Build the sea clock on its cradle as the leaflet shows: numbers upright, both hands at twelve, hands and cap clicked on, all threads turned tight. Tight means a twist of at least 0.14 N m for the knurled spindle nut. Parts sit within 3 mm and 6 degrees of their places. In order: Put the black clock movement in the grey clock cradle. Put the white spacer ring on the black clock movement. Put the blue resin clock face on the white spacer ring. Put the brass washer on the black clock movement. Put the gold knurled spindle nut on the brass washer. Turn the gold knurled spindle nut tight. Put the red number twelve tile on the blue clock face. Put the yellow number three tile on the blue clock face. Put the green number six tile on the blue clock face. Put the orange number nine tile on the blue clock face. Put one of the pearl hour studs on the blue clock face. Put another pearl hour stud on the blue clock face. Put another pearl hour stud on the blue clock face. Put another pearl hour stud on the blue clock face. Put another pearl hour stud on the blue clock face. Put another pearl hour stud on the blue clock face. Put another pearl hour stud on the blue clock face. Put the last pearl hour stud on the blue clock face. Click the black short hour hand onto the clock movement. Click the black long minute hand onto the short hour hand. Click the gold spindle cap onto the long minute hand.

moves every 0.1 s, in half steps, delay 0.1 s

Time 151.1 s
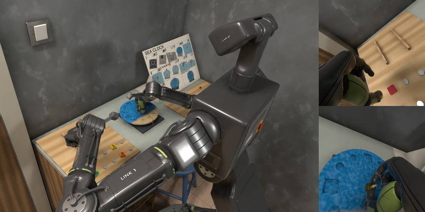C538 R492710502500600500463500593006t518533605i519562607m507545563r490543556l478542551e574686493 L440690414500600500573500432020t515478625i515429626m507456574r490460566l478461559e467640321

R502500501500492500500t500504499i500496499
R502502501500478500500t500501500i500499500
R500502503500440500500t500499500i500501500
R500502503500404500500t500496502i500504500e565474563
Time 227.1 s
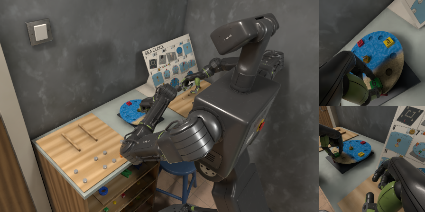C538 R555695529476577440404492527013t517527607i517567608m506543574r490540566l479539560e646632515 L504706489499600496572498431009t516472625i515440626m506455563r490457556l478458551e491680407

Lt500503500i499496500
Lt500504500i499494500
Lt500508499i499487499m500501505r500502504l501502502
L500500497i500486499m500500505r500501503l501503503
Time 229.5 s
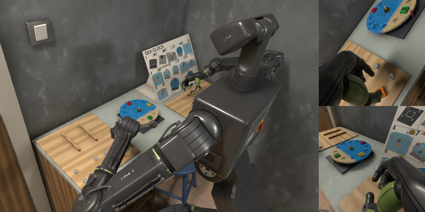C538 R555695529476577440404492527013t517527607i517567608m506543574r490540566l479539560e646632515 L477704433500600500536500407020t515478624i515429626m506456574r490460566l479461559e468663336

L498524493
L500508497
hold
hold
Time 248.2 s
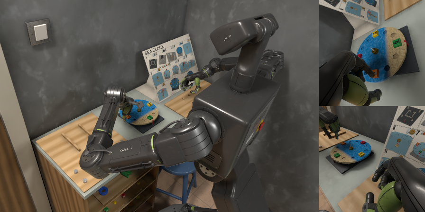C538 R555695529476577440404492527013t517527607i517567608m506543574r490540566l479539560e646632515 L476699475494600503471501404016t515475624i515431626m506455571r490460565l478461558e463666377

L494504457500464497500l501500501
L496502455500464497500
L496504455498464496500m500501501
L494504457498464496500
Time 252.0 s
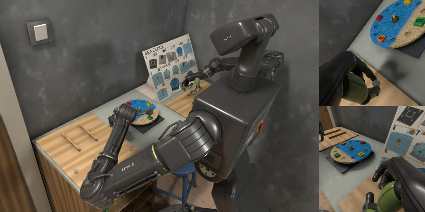C538 R555695529476577440404492527013t517527607i517567608m506543574r490540566l479539560e646632515 L474703455500600500538500408003t515467624i516442626m506456567r490460560l479460553e467672359

L515484595m500500497
L515486598m500500497r499499499l500499499
L517488596
L517486596
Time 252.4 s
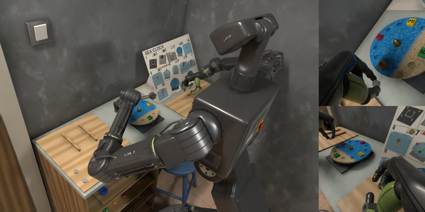C538 R555695529476577440404492527013t517527607i517567608m506543574r490540566l479539560e646632515 L477699476500600499538499407003t515467624i516442626m506456564r490459557l479460552e469673382

L515488595m500499499r500499499l500499499e522476593
L515490598e527472590
L515496598e536472589
L515504595e540470584
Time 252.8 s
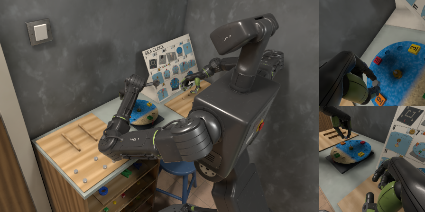C538 R555695529477577440404492527013t517527607i517567608m506543574r490540566l479539560e646631515 L480696498500600499538499407004t515467624i516442626m506455562r490458556l478458551e474668403

L516514585e533462573
L513520570e524456559
L506528543e515468538
L501532521e509484518
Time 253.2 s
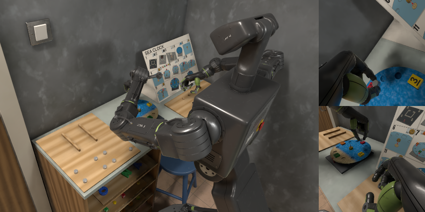C538 R555695529476577440404492527013t517527607i517567608m506543574r490540566l479539560e646631515 L484699517500600498538499407004t515467624i516442626m506455562r490458556l478458551e481660419

L499524504e503496505
hold
hold
hold
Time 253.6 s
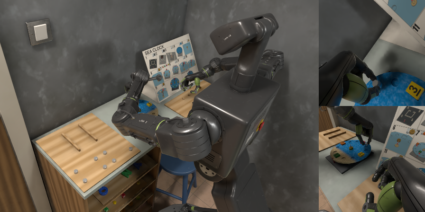C538 R555695529476577440404492527013t517527607i517567608m506543574r490540566l479539560e646631515 L484704520499600499538500407004t515467624i516442626m506455562r490458556l478458551e482658421

L500502497504500501500
L499504494506500502500e493498496
L499506494e491492498
L498504496502500501500e496490502
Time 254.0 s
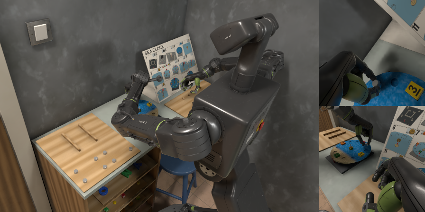C538 R555695529476577440404492527013t517527607i517567608m506543574r490540566l479539560e646631515 L484705520499600502538502407004t515467624i516442626m506455562r490458556l478458551e481658420

L500506497e499492504
L500504497e499492504
Le499494502
hold
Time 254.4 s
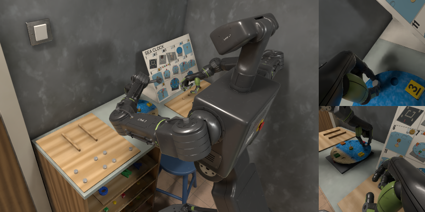C538 R555695529476577440404492527013t517527607i517567608m506543574r490540566l479539560e646631515 L484706520498600502538503408004t515467624i516442626m506455562r490458556l478458551e480656420

hold
Lt502490497i501510496r500499500
Lt500497499i500504499
Lt500501500i500499500r500501500e499492504
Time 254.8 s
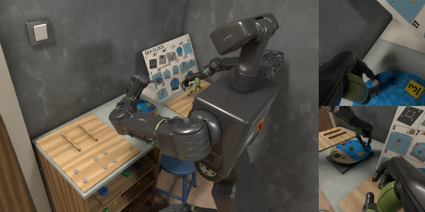C538 R555695529476577440404492527013t517527607i517567608m506543574r490540566l479539560e646631515 L484706520498600502538503408004t515467624i516442626m506455562r490458556l478458551e479656420

Lt500503500i500497500r500501500
L501500496t500505500i500495500
Lt500509500i499490499m500501505r500500503l500501503
Lt500510500i499490499m500501504r500501504
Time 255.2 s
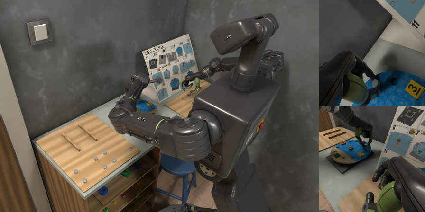C538 R555695529476577440404492527013t517527607i517567608m506543574r490540566l479539560e646631515 L484706520498600502538503408007t515469624i516439626m507455562r490458556l478458551e479655420

Lt500509500i499494499m500501508r500501507l501502506
Lt500507500i500499500m500501506l500501503
Lt500505501i500502501m500500506r500500504
L500494497m500500502l500500502
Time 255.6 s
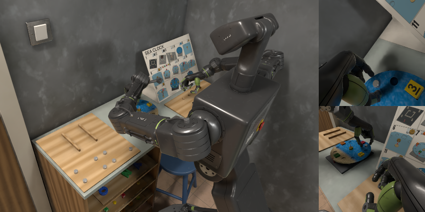C538 R555695529476577440404492527013t517527607i517567608m506543574r490540566l479539560e646631515 L484706520498600502538503408019t515478624i515430625m507457570r490460563l478460556e479655420

L499476494i500502500m500500502r500500502
L500454487t500499501
L500450456t500494500l501500502
L501460423500502500500t500494500
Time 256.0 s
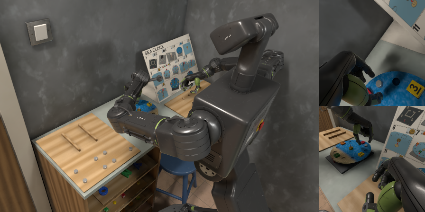C538 R555695529476577440404492527013t517527607i517567608m506543574r490540566l479539560e646631515 L484702519498600502538503408021t515481625i515432626m507457573r490459565l478461558e477653419

L499476401498504499500
L500490389t500498500e449508417
L502502388497504497500e456508412
L502508388497506497500e464510411
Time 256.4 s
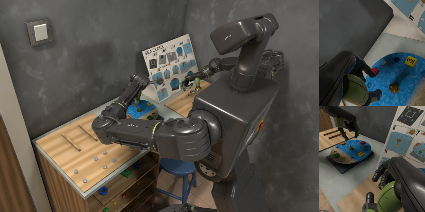C538 R555695529476577440404492527013t517527607i517567608m506543574r490540566l479539560e646631515 L484696500498600502536503407016t515475625i515432625m507457573r490459566l479461559e466654403

L503510389e471510406
L502510388497504497500e475506404
L502510388497504497500e480502401
L502512388498504499500e487498399
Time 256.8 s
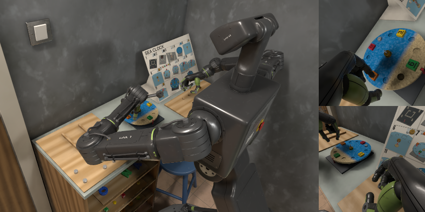C538 R555695529476577440404492527013t517527607i517567608m506543574r490540566l479539560e646632515 L484698476499600501533502406015t515475625i515432625m507457573r490459566l479461559e459656382

L503512389498504499500
L502512390497504497500
L501518400
L500528418498502499500
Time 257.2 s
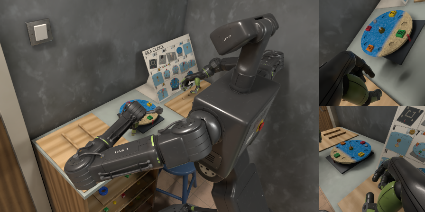C538 R555695529476577440404492527013t517527607i517567608m506543574r490540566l479539560e646632515 L484701452500600501531501405015t515475625i515432625m507457573r490459566l479461559e457655359

L502538447
L502540476
L499526492
L500508497
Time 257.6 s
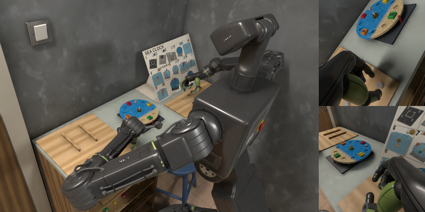C538 R555695529476577440404492527013t517527607i517567608m506543574r490540566l479539560e646632515 L484709440500600500530500405015t515475625i515432625m507457573r490459566l479461559e460656346

hold
hold
L498504499
L498512499
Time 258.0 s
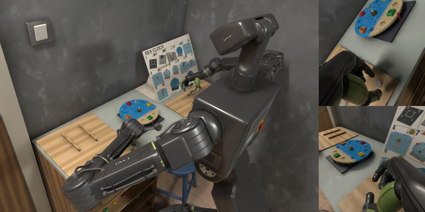C538 R555695529476577440404492527013t517527607i517567608m506543574r490540566l479539560e646632515 L484710440500600500530500405015t515475625i515432625m507457573r490459566l479461559e460656346

L498516499
L501514498
L501508498
hold
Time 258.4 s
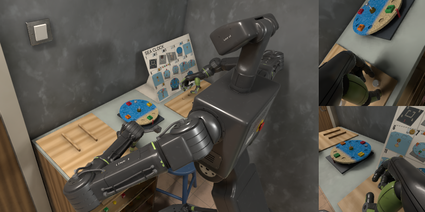C538 R555695529476577440404492527013t517527607i517567608m506543574r490540566l479539560e646632515 L484713440500600499530499405015t515475625i515432625m507457574r490459566l479461559e461657346

L500498497502500501500
hold
hold
Lt500494500i500505500
hold
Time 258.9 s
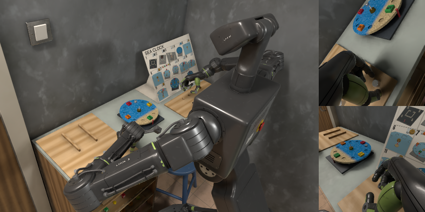C538 R555695529476577440404492527013t517527607i517567608m506543574r490540566l479539560e646632515 L484713440500600500530500405015t515475625i515432625m507457574r490459566l479461559e461658346

Lt500494500i500505500
Lt500494500i501505500
Lt500494500i501505500
Lt500494500i501505500m500500501
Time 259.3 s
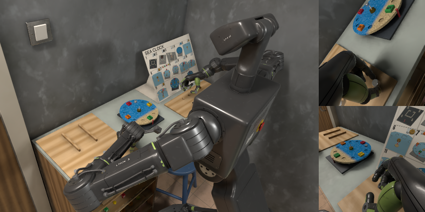C538 R555695529476577440404492527013t517527607i517567608m506543574r490540566l479539560e646632515 L484713440500600500530500405005t515468625i516438626m507457574r490459566l479461559e461658346

Lt500496498i500504498
Lt501491497i501509497m500500498r500500498l500500498
Lt501487495i502513495m500500497r500500497
Lm500500497l501500497
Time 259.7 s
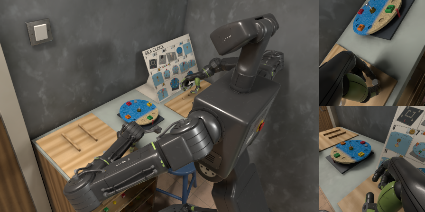C538 R555695529476577440404492527013t517527607i517567608m506543574r490540566l479539560e646632515 L484713440500600500530500405003t515466625i516439625m507457574r490459565l479461559e461658346

L501496498t501487496i502513496m500500497r500500497
L501478498m500500497r500500497l501500498
L500458500m500500497l500500498
L502444517500502500500m500500497r500500497l500500498e483478524
